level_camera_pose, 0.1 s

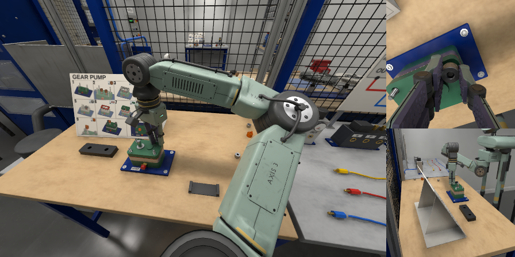R -132 336 348, -1 100 0, 84 0 -53, 19. Base. Camera 1294, 0 63 78, 100 0 0
R467584337499600500584500447019 B500500500

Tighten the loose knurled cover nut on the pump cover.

R467584337499600500581500441000
